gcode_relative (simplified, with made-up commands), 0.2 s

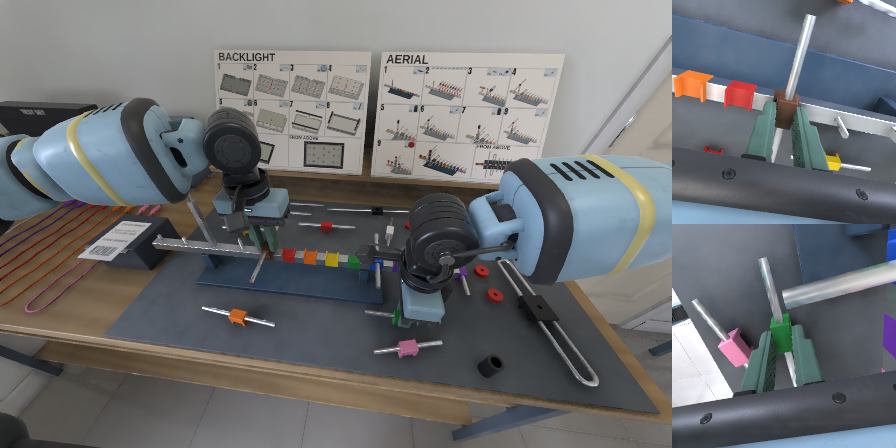R 415 -96 38, 0 0 -100, 100 -4 0, 17. L 501 177 104, 2 -1 -100, 2 100 -1, 17. Base. Camera 208 8 431, 74 8 -67, 10 -99 0

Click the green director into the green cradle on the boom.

T1 G91 G1 X-0.2 Y-0.2 Z13.9 A0.0 B0.0 C0.0 S0.0
T2 G91 G1 X0.4 Y-0.3 Z0.3 A0.0 B0.0 C0.0 S0.0
